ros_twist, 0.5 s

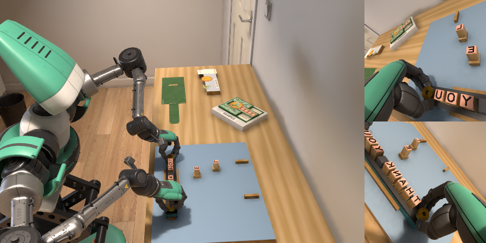R 478 -188 59, 4 3 -100, 92 40 4, 20, tips 15 28 124, 23 63 125, 7 64 125, -10 40 61, -21 40 55. L 479 63 60, 5 3 -100, -78 -62 -5, 19, tips 15 -28 124, 24 -63 126, 6 -62 125, -10 -40 62, -20 -39 56. Base. Camera 510 -934 899, 2 83 -56, 100 -4 -3

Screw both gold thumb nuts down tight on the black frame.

right_twist: {linear: {x: -0.002, y: -0.001, z: 0.002}, angular: {x: 0.00, y: 0.02, z: -1.82}}
right_gripper: {position: 0.005}
right_thumb: {thumb_x: 0.001, thumb_y: 0.010, thumb_z: -0.002}
right_index: {index_x: -0.001, index_y: -0.006, index_z: -0.002}
right_middle: {middle_x: -0.002, middle_y: -0.004, middle_z: -0.001}
right_ring: {ring_x: 0.000, ring_y: 0.002, ring_z: -0.008}
right_little: {little_x: -0.001, little_y: 0.001, little_z: -0.005}
left_twist: {linear: {x: 0.002, y: 0.000, z: -0.001}, angular: {x: 0.04, y: 0.00, z: -1.80}}
left_gripper: {position: 0.005}
left_thumb: {thumb_x: -0.001, thumb_y: -0.001, thumb_z: -0.001}
left_index: {index_x: 0.001, index_y: 0.003, index_z: 0.000}
left_middle: {middle_x: 0.000, middle_y: 0.002, middle_z: 0.000}
left_ring: {ring_x: -0.002, ring_y: -0.002, ring_z: -0.006}
left_little: {little_x: -0.001, little_y: 0.000, little_z: -0.003}
cmd_vel: {linear: {x: 0.000, y: 0.000}, angular: {z: 0.000}}
